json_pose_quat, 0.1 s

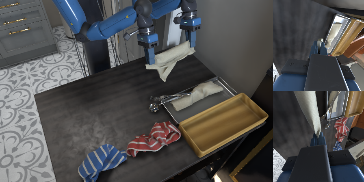R 451 54 168, 40 -6 -91, 92 1 40, 6. L 451 289 167, 40 -6 -91, 92 1 40, 11. Base. Camera 1027 -368 790, -56 34 -76, 52 85 -1
{"right": {"position": [0.451, 0.054, 0.168], "rotation": [0.166, 0.692, 0.692, 0.125], "gripper": 0.006}, "left": {"position": [0.451, 0.289, 0.167], "rotation": [0.165, 0.693, 0.690, 0.124], "gripper": 0.011}, "base": [0.000, 0.000, 0.000]}

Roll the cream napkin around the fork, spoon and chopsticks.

{"right": {"position": [0.452, 0.054, 0.167]}, "left": {"position": [0.451, 0.288, 0.167], "gripper": 0.009}, "base": [-0.003, 0.000, -0.004]}
